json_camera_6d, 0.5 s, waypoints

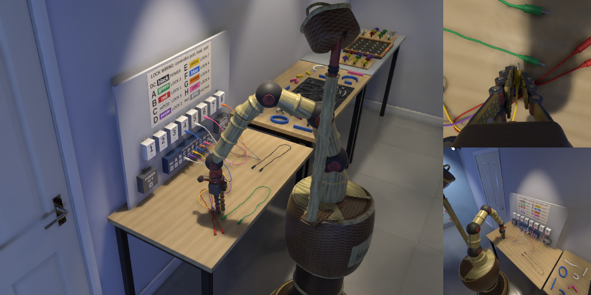R -11 296 2182, 8 83 55, -31 54 -78, 14. Base. Camera 1453, 1 -84 -54
{"arm": {"position": [-0.011, 0.296, 2.182], "rotation": [0.946, 0.109, -0.306, -0.315, 0.541, -0.780], "gripper": 0.014}, "base": [0.000, 0.000, 0.000]}

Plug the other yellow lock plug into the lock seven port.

{"arm": {"position": [-0.008, 0.308, 2.187], "rotation": [0.958, 0.084, -0.274, -0.273, 0.564, -0.779], "gripper": 0.019}, "base": [0.000, 0.000, 0.000]}
